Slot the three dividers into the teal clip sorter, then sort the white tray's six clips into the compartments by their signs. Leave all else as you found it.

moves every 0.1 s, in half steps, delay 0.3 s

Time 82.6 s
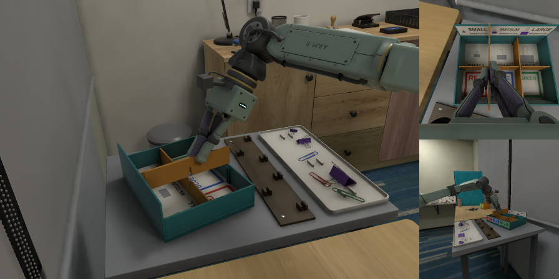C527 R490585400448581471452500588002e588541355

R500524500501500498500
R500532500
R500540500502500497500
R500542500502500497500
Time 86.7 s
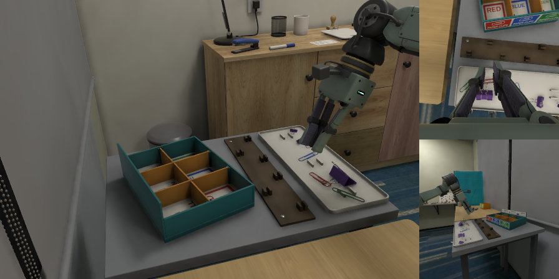C527 R551584405457589485467500594016e618539336

R511518502
R502512501
hold
hold
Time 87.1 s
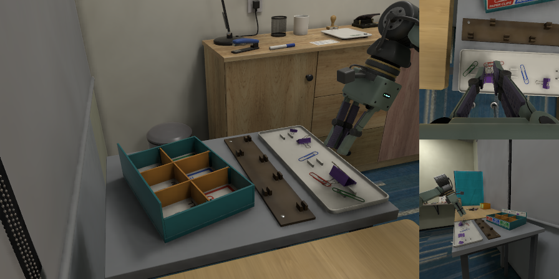C527 R561587406459590487470500595016e624541333

hold
R498504499500500500514
R497512498
R493522496
R492528498
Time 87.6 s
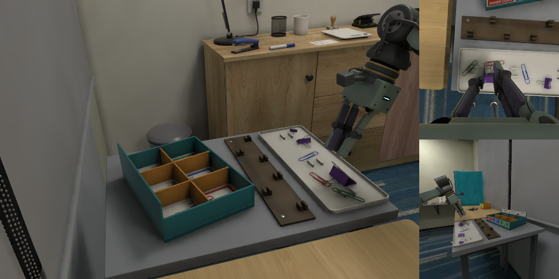C527 R561588406460591487469500595016e624542333

R494526499
R497524501
R500516500
R500510500
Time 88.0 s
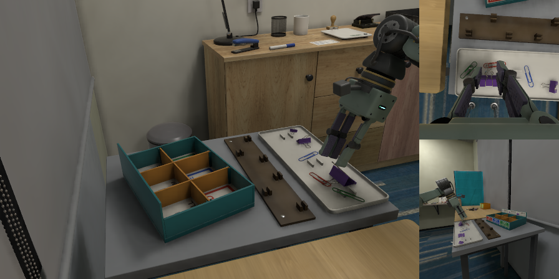C527 R560593406460591487469500595030e624543332

hold
R500502500
hold
hold
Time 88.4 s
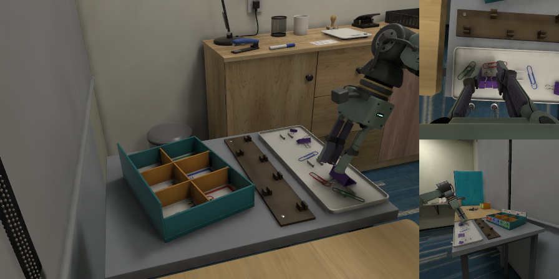C527 R560596406460591487469500595030e623545332

R500500500500500500479
hold
hold
hold
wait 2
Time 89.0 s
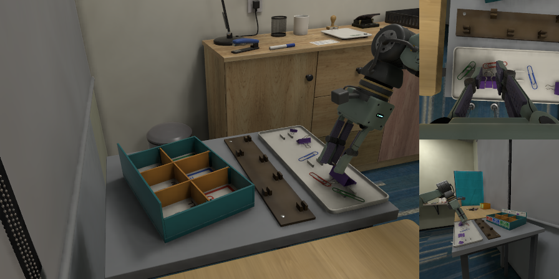C527 R560597406460591487469500595024e623545332

R502498501
R510496503
R516488504
R516466504
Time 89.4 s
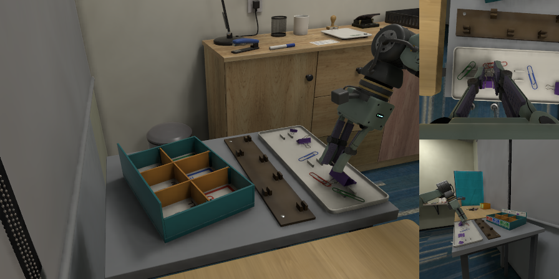C527 R560597406460591487469500595018e623545332

R511448502
R506442501
R502450501
R500466500
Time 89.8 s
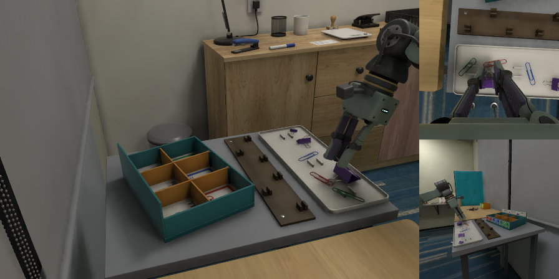C527 R562593407459591487469500595018e624543332

R498480499
hold
R500498500
hold
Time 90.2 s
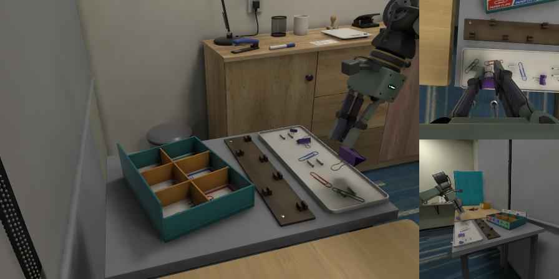C527 R563583407460591487470500595018e626539333

hold
R483498502
R463494504
R435488509500502500500e455496518
R412482509e444494525
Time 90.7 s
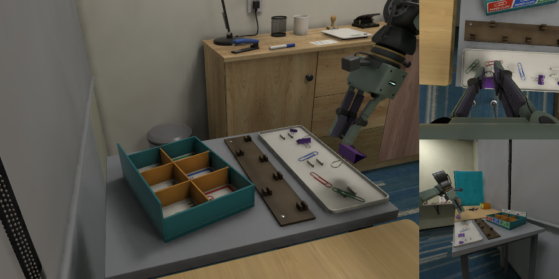C527 R563581407460591487469500595018e626538333

R399482511500502500500e438492531
R399482511
R399482511501502503500
R396484512
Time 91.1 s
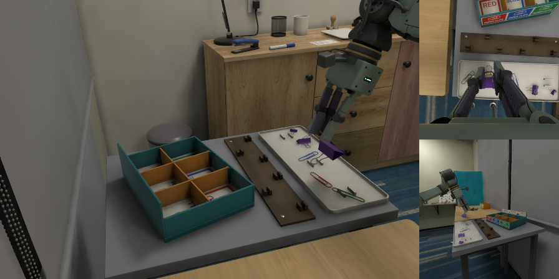C527 R550579408460591488470500595018e617537337

R395488511499502502500
R394488513
R394490513501504503500
R395492511
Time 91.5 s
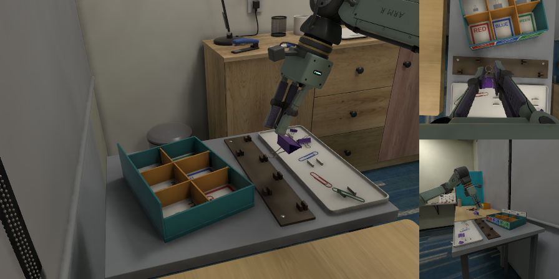C527 R527575410461591488471500596018e603535345

R393496510
R394498513499502502500
R393498514
R394498513500502504500
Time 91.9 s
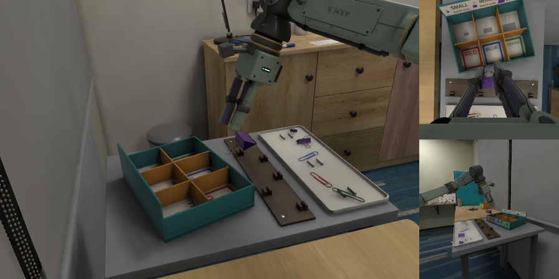C527 R505573412460591489473500596018e590535355

R394498513500502504500
R396500512
R399506511499502502500
R406514511
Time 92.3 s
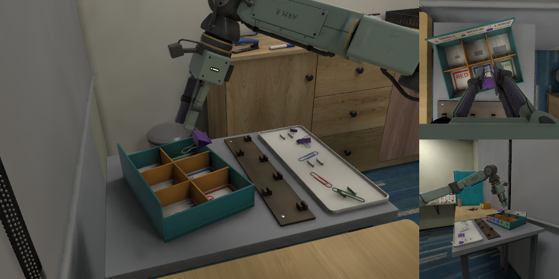C527 R481573415460591489474500597018e577538371

R438536508500502504500
R467562504
R487568499
R496558500
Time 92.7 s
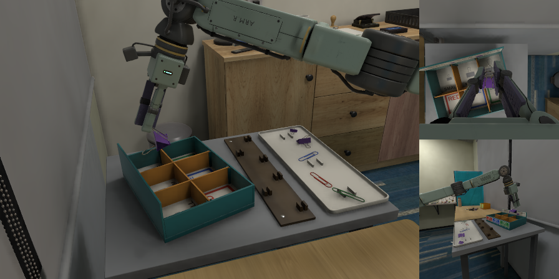C527 R460574417461591490475500597018e566542393

R500544500
R501536498
R500532500
R500526500
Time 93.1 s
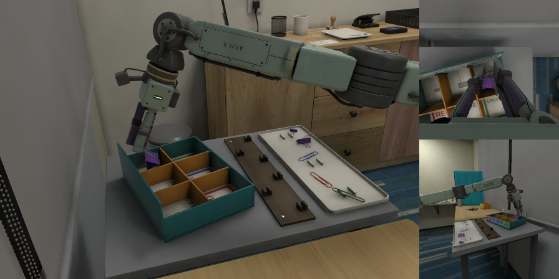C527 R455587417459590490476500597018e564548393

R502514501
hold
R500500500
hold
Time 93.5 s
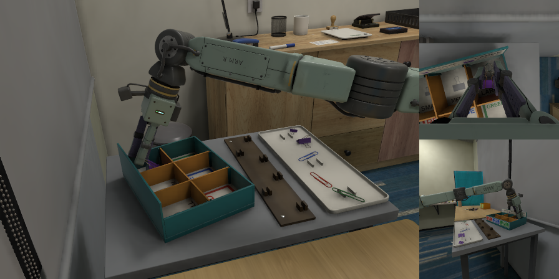C527 R455594417459591490476500597018e564551391

R500500500500500500510
R500500500500500500508
hold
hold
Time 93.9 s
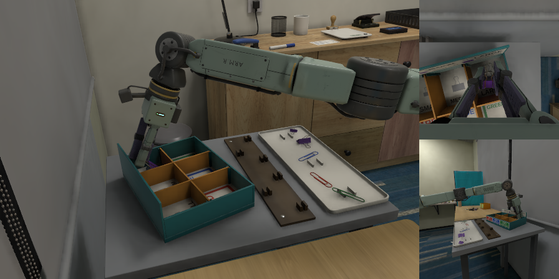C527 R456595417459591490476500597018e564552391

hold
R504488500500502500500
R512472502500506500500
R540462511499520502500
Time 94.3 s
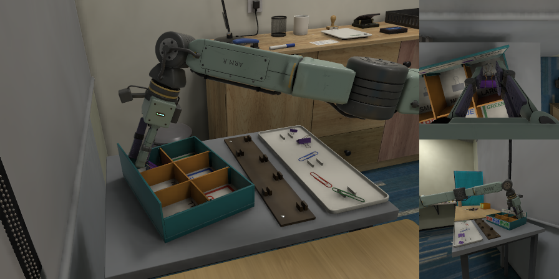C527 R456595417459591490476500597026e564552391

R574464519500534504500
R596478521500542504500e549496390
R605490526501548503500e551508398
R609498528501550503500e555510407
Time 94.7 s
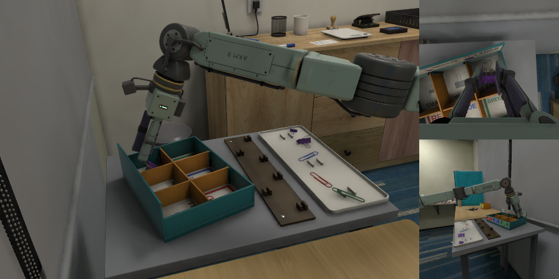C527 R460590419457590493483500599026e567549385

R607500527502550504500
R607500527502550504500
R606500528503548502500
R609500528503550502500
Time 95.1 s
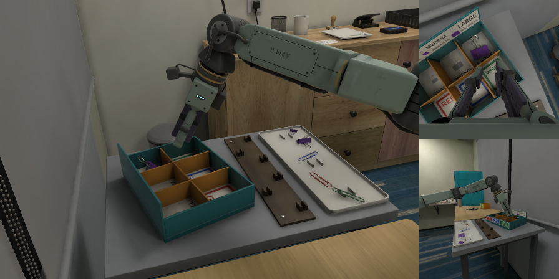C527 R481587424454588507516501599026e578549363

R605498526503550502500
R609500528503550502500
R609500528503550502500
R609500528504550500500
